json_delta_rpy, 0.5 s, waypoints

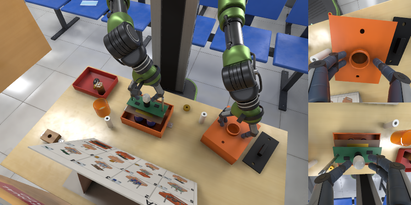R 509 32 146, 0 -7 -100, -3 -100 7, 38, tips 0 -28 145, 12 28 146, -12 28 147. L 513 361 75, 0 -1 -100, 46 89 -1, 62, tips 0 40 146, 12 -39 147, -12 -39 147. Base. Camera 888 181 693, -54 -17 -82, -28 96 -2

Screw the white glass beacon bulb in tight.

{"right": {"position": {"x": -1.4, "y": 1.7, "z": 0.6}, "rotation": {"roll": 0.6, "pitch": 0.2, "yaw": 73.5}, "grip": 0.32, "thumb": {"thumb_x": 0.0, "thumb_y": -0.7, "thumb_z": 0.4}, "index": {"index_x": 0.0, "index_y": 0.3, "index_z": -0.1}, "middle": {"middle_x": 0.0, "middle_y": 0.5, "middle_z": -0.1}}, "left": {"position": {"x": -0.1, "y": 0.6, "z": -0.2}, "rotation": {"roll": -0.1, "pitch": 0.0, "yaw": 0.0}, "grip": 0.49, "index": {"index_x": 0.0, "index_y": 0.1, "index_z": 0.1}, "middle": {"middle_x": 0.0, "middle_y": 0.1, "middle_z": 0.1}}}
